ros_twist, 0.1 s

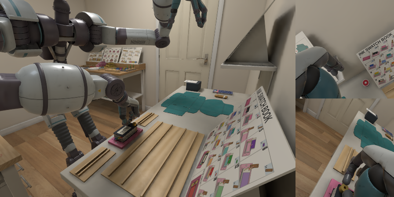R 495 10 50, 0 0 -100, 1 100 0, 1, tips 20 43 133, 30 72 135, 9 56 87. L 660 240 495, 0 0 -100, -100 0 0, 119, tips 22 14 152, 30 -130 154, 6 -130 154. Base. Camera 906 -455 412, -51 78 -36, 84 54 -2

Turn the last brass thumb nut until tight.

right_twist: {linear: {x: 0.000, y: 0.000, z: 0.000}, angular: {x: 0.00, y: 0.00, z: 0.00}}
right_gripper: {position: 0.000}
right_thumb: {thumb_x: 0.010, thumb_y: -0.004, thumb_z: 0.000}
right_index: {index_x: 0.000, index_y: 0.000, index_z: 0.000}
right_middle: {middle_x: 0.000, middle_y: 0.000, middle_z: 0.000}
left_twist: {linear: {x: 0.000, y: 0.000, z: 0.000}, angular: {x: 0.00, y: 0.00, z: 0.00}}
left_gripper: {position: 0.119}
left_thumb: {thumb_x: 0.000, thumb_y: 0.000, thumb_z: 0.000}
left_index: {index_x: 0.000, index_y: 0.000, index_z: 0.000}
left_middle: {middle_x: 0.000, middle_y: 0.000, middle_z: 0.000}
cmd_vel: {linear: {x: 0.000, y: 0.000}, angular: {z: 0.00}}
